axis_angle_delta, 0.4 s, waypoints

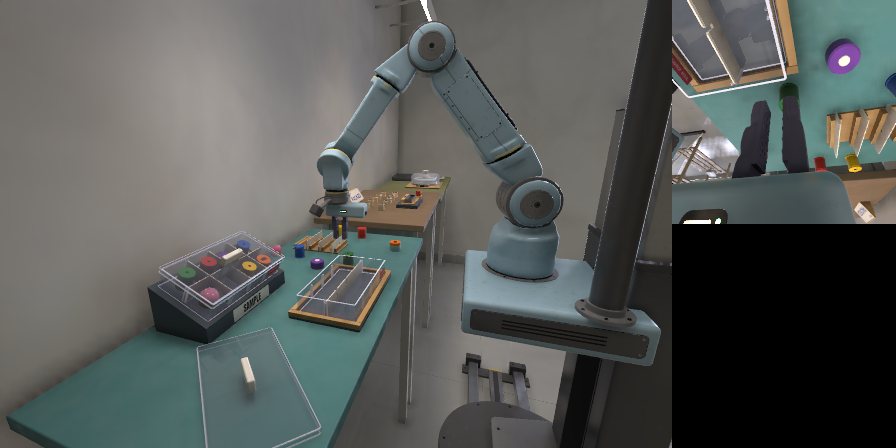R 509 81 113, 0 0 -100, 100 0 0, 13. Camera 193 870 375, 36 -89 -27, -93 -37 -3

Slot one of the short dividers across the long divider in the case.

position: 7.0 -14.1 -1.6; rotation: -0.96 -0.25 -0.16 0.2
